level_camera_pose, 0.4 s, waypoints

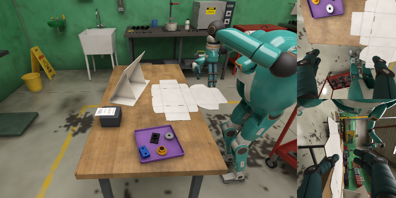R 431 627 1346, 2 -1 -100, 1 -100 1, 34, tips 0 -27 145, 12 25 146, -12 25 146. L 294 388 805, 0 100 0, -3 0 100, 126, tips 0 75 145, 12 -74 147, -12 -74 147. Base. Camera 1495, -1 54 84, 100 2 0
R608657586502499400501400501034t500500500i500500500m500500500 L574597451500600500497500600126t500500500i500500500m500500500 B500500500

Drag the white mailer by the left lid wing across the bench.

R608674583502499400500400501035
